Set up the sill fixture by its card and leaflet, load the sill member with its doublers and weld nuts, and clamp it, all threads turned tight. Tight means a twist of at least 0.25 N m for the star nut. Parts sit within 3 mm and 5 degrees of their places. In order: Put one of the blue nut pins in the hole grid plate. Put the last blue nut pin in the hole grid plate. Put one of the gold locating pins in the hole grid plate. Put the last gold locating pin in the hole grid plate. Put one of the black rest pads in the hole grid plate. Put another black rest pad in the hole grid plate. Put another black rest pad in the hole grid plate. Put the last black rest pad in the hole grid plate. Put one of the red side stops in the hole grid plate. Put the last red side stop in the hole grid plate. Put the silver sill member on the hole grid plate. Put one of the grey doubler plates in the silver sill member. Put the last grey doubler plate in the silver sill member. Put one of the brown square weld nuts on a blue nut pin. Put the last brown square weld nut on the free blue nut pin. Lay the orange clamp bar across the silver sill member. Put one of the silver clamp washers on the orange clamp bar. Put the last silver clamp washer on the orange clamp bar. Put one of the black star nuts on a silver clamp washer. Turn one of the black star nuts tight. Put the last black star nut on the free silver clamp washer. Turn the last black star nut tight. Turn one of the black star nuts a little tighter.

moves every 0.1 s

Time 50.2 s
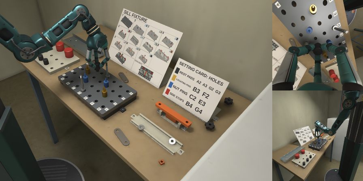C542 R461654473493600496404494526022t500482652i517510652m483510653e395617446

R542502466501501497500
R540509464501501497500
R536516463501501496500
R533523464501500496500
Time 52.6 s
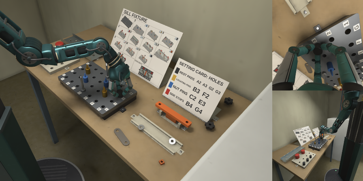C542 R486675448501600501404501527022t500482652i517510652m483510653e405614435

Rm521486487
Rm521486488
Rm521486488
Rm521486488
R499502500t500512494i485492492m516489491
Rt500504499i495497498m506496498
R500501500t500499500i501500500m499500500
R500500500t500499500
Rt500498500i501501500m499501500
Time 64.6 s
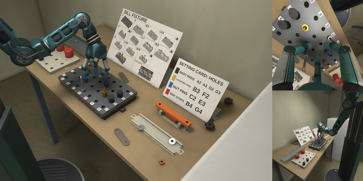C542 R456659464488599493408491539039t500472652i524514652m476514652e394619441

R461502543498497504500
R460502542498497504500
R459502541498497503500
R458503541499496502500
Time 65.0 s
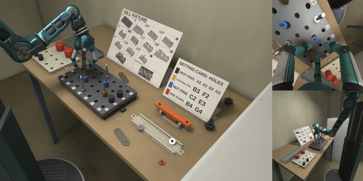C542 R439660481484598489407489535039t500472652i524514652m476514652e388619448

R458504540499495502500
R457506539500495502500
R456507538500495501500
R456508537501495500500
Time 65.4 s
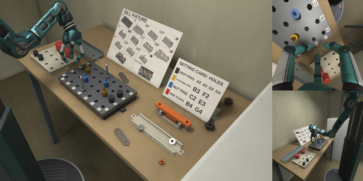C542 R421662497484598486405488528039t500472652i524514652m476514652e382618454

R455508536501495499500
R454507534502495498500
R453507533503495497500
R452508532504495497500
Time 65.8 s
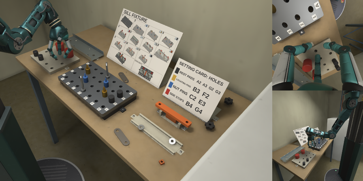C542 R402665512489599488403492521039t500472652i524514652m476514652e374618459

R451508532504496497500
R451507531504496497500
R450507530505496497500
R450509529506495497500
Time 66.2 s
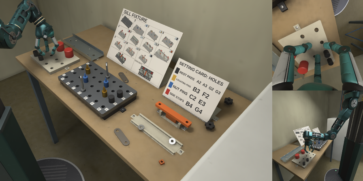C542 R381668525495600493401496515039t500472652i524514652m476514652e366616465

R452512527506496496500
R462519521505497496500
R474525515504497497500
R487527508
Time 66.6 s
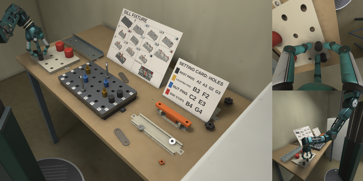C542 R367677533500600499400501510039t500472652i524514652m476514652e358612470

R496522503
R501513500
hold
hold
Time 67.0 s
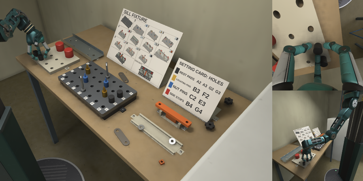C542 R366681533500600500400500510039t500472652i524514652m476514652e357612471

Rt500502500i498499500m502499500
Rt500504500i496498500m503498500
R500501500
Rt500504500i496498500m503498500
